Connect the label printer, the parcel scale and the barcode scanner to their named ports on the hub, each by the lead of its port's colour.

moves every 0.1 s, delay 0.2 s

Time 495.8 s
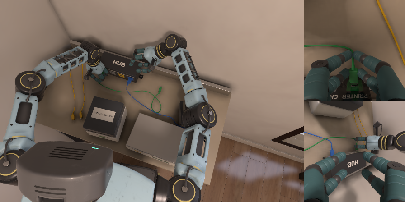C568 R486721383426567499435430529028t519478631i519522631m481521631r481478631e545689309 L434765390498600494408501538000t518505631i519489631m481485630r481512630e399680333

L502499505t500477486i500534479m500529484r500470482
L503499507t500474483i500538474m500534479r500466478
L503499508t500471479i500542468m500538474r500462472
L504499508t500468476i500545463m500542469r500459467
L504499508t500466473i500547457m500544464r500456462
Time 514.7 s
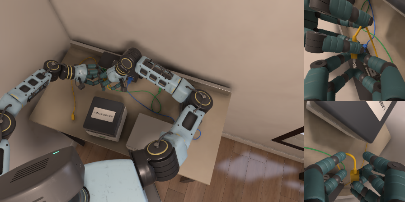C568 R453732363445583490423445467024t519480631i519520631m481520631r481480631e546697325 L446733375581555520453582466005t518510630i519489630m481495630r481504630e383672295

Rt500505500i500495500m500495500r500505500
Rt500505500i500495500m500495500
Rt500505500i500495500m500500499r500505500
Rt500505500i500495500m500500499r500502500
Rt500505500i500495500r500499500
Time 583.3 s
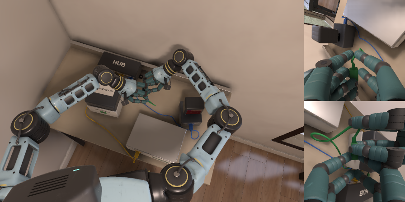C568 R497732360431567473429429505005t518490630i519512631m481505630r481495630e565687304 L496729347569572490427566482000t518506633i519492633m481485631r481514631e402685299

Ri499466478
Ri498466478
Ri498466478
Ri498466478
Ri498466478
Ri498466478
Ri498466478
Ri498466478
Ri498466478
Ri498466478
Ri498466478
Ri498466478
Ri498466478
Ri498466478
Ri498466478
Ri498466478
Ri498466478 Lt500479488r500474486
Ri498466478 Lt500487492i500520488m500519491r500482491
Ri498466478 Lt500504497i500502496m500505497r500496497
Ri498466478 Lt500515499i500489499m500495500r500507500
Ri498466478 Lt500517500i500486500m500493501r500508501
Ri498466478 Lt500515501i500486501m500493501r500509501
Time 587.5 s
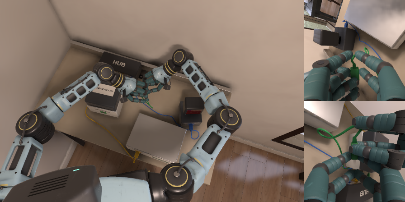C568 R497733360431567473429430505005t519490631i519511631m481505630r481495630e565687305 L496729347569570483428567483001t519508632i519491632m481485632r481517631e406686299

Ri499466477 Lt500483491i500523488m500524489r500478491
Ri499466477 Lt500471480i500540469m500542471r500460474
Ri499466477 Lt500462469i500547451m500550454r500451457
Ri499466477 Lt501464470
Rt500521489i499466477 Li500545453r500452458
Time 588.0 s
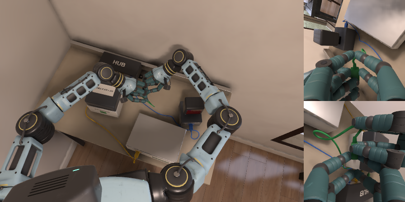C568 R497733360431567473429430506005t519490631i519511631m481505630r481495630e565687305 L496729347569570483428567483000t518506631i519494631m481488631r481515631e406686299

Ri499466477
Ri499466477
Ri499466477 Lt500464471
Ri499466477
Ri499466477
Ri499466477
Rt500511496i499481491m500484492r500516492
Rt500499500i500499500m500501500r500501500
Rt500498500i500502500m500502500r500498500
Rt500496500i500504500m500504500r500496500
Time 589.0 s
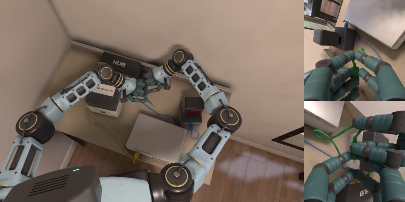C568 R497732360431567473429430506007t519489631i519512631m481505630r481494630e565687305 L496729347569570483428567483000t518505631i519495631m481488631r481514631e406686299

Rt500490500i500511500m500512500r500488500
Rt500489499i500513499m500513500r500487500
Rt500493500i500514500m500511501
Rt500498500i500512499m500507500r500493500
Ri500510500
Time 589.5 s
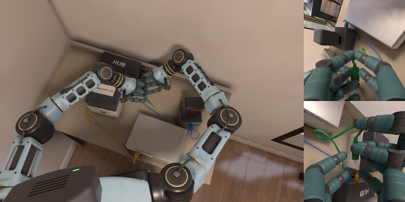C568 R497733360431567473429429506029t519477631i519523631m481519631r481481630e565687305 L495729347569570483428567483000t518505631i519495631m481488631r481514631e406686299

Rm500502500
Ri500505500
Ri500503500
R501495501
R506491505i500501500
R512486510 L492497496501500502500
R517482513i500500501 L478491491504499505500
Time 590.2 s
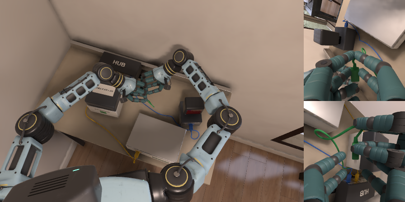C568 R497732360431567473429429506034t519478631i519528631m481522631r481478631e565687305 L495729347569570484428567482000t518505631i519495631m481488631r481514631e406686299

R521478515i500498500 L466492480510498510500t501466473i500543457m500546458r500454461e450483500
R525474516i500494500e493487509 L458500465516498515500t500470479i500539466m500542467r500459470
R512476513502502500500t499505500i500489500m500496500r500504500 L457511453518499518500t500468476i500541462m500544463r500457466
R484485507504506501500i500489500 L458519447518502518500t500465473i500544457m500547458r500454461
R457495502506510501500t500505500i500496500m500496500 L457524450516505518500t500464471i500545453m500548454r500452458
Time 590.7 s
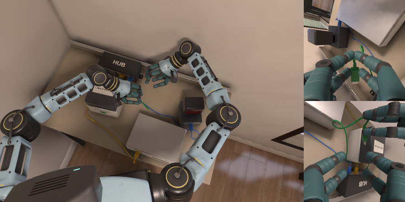C568 R506723368431567474430429505029t519479631i519523631m481521631r481479631e563683307 L483729339558581497419557490000t518506631i519495631m481488631r481514631e387679298

R441501500507513501500t500504500i500495500m500496500r500504500 L453527459513508519500
R435502500508514502500t500501500i500499500m500499500r500501500 L448529469508510521500
R434503499508514502500t500506498i500489497m500491497r500509497e495503504 L444531479502512523500
R434502499508513502500t500501500i500499500m500498500r500502500 L443532486497513525500
R434502498508513502500t500508497i500489496m500489496r500511496 L443532490492513526500e501494501
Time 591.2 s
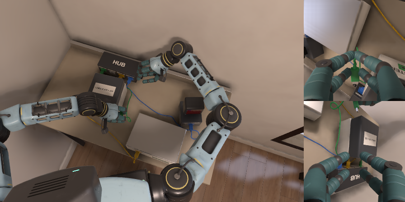C568 R485723369427568492432428510014t518485631i519515631m481516630r481484630e563684307 L463740323534594507406534507000t518505631i519495631m481489631r481514631e374673293

R435503498508514503500t500498501i500502501m500502501r500497501 L448532493490512526500
R436504498508514503500i500503501r500497501 L456533496489510523500
R443506498508512503500r500495503 L469535500491507517500
R453509498506509502500 L483538503495504510500
R467514498504506501500 L494533504498502505500
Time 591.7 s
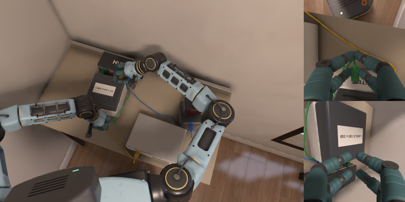C568 R461724369426566510435425514011t518486631i519513630m481513630r481486630e557686311 L444753320504600493402506519000t518505631i519495631m481489631r481514631e377673294

R482520498m500501501e488506505 L499521503
R493520498e493505502
R498513498 Lt500466473i500543457m500546458r500454461
Lt500470479i500539467m500542468r500459471
Lt500475484i500533475m500536476r500465478
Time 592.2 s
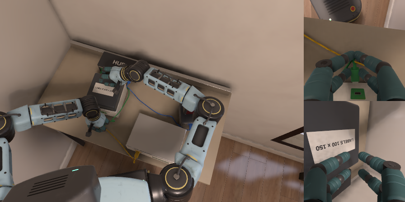C568 R451731369426565518437424515013t518485631i519515631m481515631r481485631e552688313 L441763322498599489402500522000t518505631i519495631m481489631r481514631e380678296

Lt500480489i500526484m500529484r500473486
Lm500528484
Li500526484r500473486
Lt500480489
R500499499
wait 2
R500501499
R500503499
R500506499
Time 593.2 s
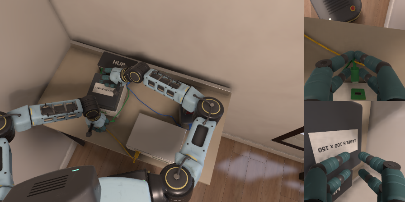C568 R451732369426564518437424515013t518485631i519515631m481515631r481485631e552688313 L441763322498599490402500522000t518506632i519494631m481488631r481515631e380678295

R500508499
R500508499
R499508499
R499508498
R499509498
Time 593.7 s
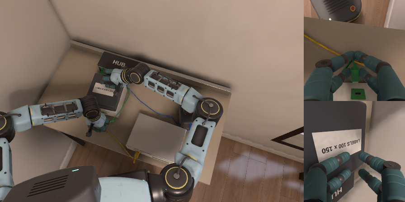C568 R451735369426564519438423515012t519487630i519515631m481515631r481487631e552689313 L441763322498599490402500522000t518506632i519494631m481488631r481515631e380677295

R499510498500500500500
R498509499t500495502r500495502
R498509499t500493503r500493502
Rt500491503r500491502
Rt500490504r500490503
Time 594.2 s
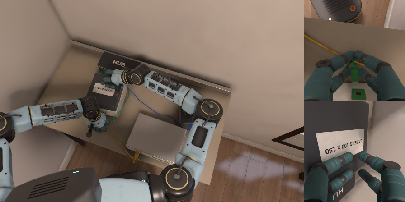C568 R451736369426564519437423515008t518491629i519515631m481515631r481491629e552690313 L442763321498599490402500522000t518506632i519494631m481488631r481515631e380678296

Rt500489504r500489503
Rt500488504r500488504
Rt500487504r500487504
Rt500486504r500486504 L498500501
R497511499t500485504r500485504 L496501507501502500500
R497512499t500484505r500484504 L493503513502504501500
Rt500483505r500483504 L495503516502504501500
Rt500482505r500482504 L497502515
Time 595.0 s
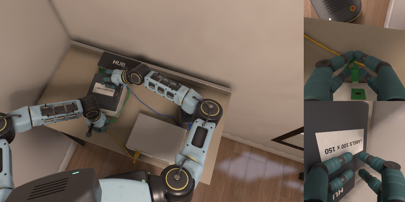C568 R451736369426564519438423515009t518490630i519515631m481515631r481490630e552690313 L441763323497600491403499523000t519506632i519494631m481488631r481515631e380678296

Rt500481505r500481504 L500501512
R498513499 L501500509
Rt500480505r500480504 L501500507
R498512499t500479505r500479504 L500500506
Rt500478505r500478504 L500500505
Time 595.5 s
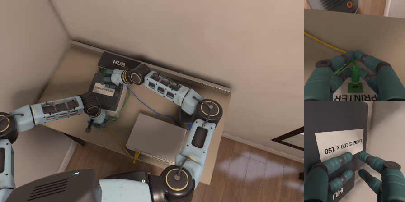C568 R451735369425564519438423515009t518489630i519515631m481515631r481489630e552690313 L441764328496600492403498526000t519506632i519494631m481488631r481515631e383679296

Rt501477504r500478504 L500500506
Rt501477504r500477504 L500500506
Rt501477504r500477504 L500501507
Rt500477504r500477504 L501500507
Rt500477504r500477504 L501500508501500500500t500476486i500531479m500534479r500468482
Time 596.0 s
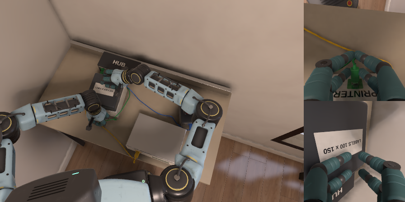C568 R451735369425564519438423515011t519487630i519515631m481515631r481487630e552690313 L441764330496600492403498526000t519506632i519494631m481488631r481515631e384679297

R499513498t501477504 L501500509t500473483i500535474m500538474r500464477
Rt501476504r500477504 L501500510t500470480i500538468m500542469r500460472
L502500511t500468476i500541462m500545463r500456466
Rt501477504 L502500512t500465472i500544456m500547457r500454460
Rr500478504 Lt500464471i500545454m500548454r500453458
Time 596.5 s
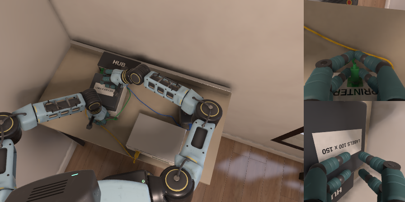C568 R451735369425563519438423514013t518485630i519515631m481515631r481485630e552690313 L441764331496600492403498526000t519506632i519495631m481488631r481514631e385680297

hold
Rt501477505
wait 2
Rr500479504
R500515499 L501500506
R500514499r500480504 L500500503
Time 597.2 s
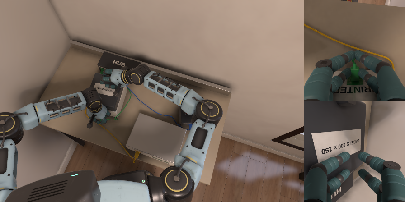C568 R451734369425563519438423514014t518484632i519515631m481515631r481484631e552690313 L441764332496600492403498526000t519505631i519495630m481488631r481514631e386680297

Rt501478503 L500500501
L499500499
L499500499
Rr500481504
R500513499r500481503 Lt500467475i500542460m500546460r500455464
Lt500464471i500544454m500548454r500453458
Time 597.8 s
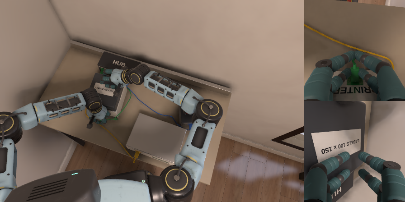C568 R451734369425563519438423515014t519484632i519515631m481515631r481484632e552690313 L441764332496600493403498526000t519505631i519495630m481488631r481514631e385680297

Rt501479503
hold
Lt500465472i500544455m500548455r500453459
Rr500481503 Lt500475481i500535470m500539470r500461472
Lt500497494i500509492m500515491r500485492
Lt500514500i500486500m500493499r500505500
Rt501479503 Lt500516501i500482502m500490500r500508501
Rt500479502r500482503 Lt500516502i500480503m500490500r500508501
Lt500508501i500490502
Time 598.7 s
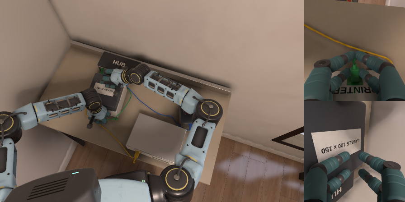C568 R451734369425564519438423515014t519485632i519515631m481515631r481484632e552690313 L441764332496600493403498526005t519513630i519491629m481485631r481516630e385680297

Rt500480502 Lt500501500i500497500m500498500r500502500
R500511498r500482503 L500499500
R500500498 L500494499r500499500e500493501
R501488496500500499500t500473502i500507501m500507500r500475502 L499487498t500499500
R507475489503505496500t500461498i500519501m500518500r500462498 L499477495
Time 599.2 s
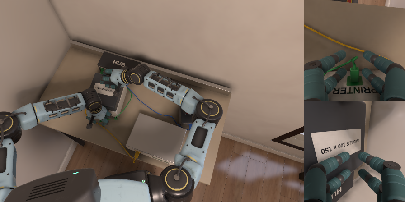C568 R451734369425564520438423515014t519484631i519515631m481515631r481484631e552689313 L441764331496600493403498526028t519522631i519478631m481478631r481522631e385679297

R514466479507510493500t500463496r500464496 L498466491t500506500i500494500m500494500r500506500
R520464470511515490500t500474495r500474494 L494455486501500500500t500511500i500489500m500489500r500511500
R521465466514518489500t500491498r500500499 L487451482504500499500
R521466466515520489500t500516502r500516501 L477463473512500497500i500493500e456473479
R520467466515521489500t500522503r500520502 L468481464520501495500e444477468
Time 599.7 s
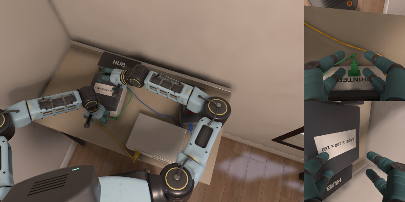C568 R456724364434568532434427517072t519443628i519532632m481532631r481446629e561681310 L440752329496600493403498526041t519529631i519472631m481472631r481528631e378671295

R521466467515521489500t500519502r500515501 L461496455526501493500
R520468468514520489500 L461502451526501492500r500501500
R515476477511515492500t500504500 L472501462518501494500
L487500477509500496500
L497500492503500499500
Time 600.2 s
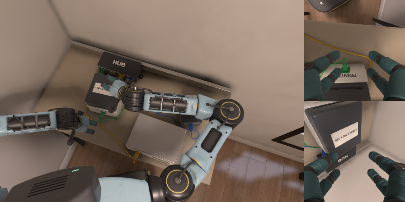C568 R465711351458566562428434522052t519466631i519533632m481533631r481466631e564676308 L427745314504597524403497526049t519533631i519467631m481467631r481532631e355665278

hold
R502500500
hold
hold
hold
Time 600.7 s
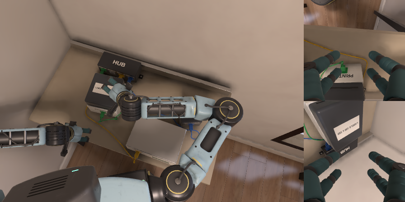C568 R466709350462565566428435523051t519466631i519533632m481533631r481467631e563676308 L425745311506596529403498526049t519533631i519467631m481467631r481533631e353665276

hold
hold
hold
hold
hold
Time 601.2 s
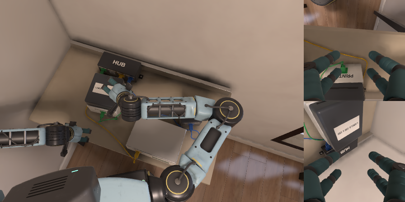C568 R466709349462565566428435523051t519466631i519533632m481533631r481467631e563676308 L425745311506596529403498526049t519533631i519467631m481467631r481533631e353665276

hold
hold
hold
hold
hold
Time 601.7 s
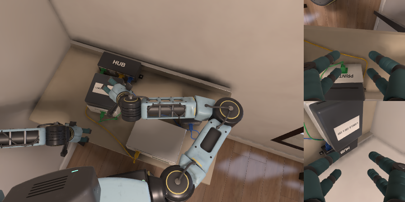C568 R466709349462565566428435523051t519466631i519533632m481533631r481467631e563676308 L425745311506596529403498526049t519533631i519467631m481467631r481533631e353665276

hold
hold
hold
hold
hold
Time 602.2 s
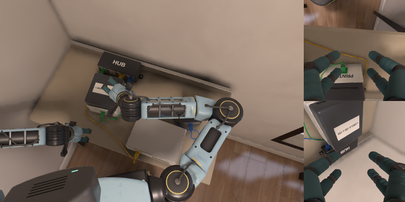C568 R466709349462565566428435523051t519466631i519533632m481533631r481467631e563676308 L425745311506596529403498526049t519533631i519467631m481467631r481533631e353665276

done
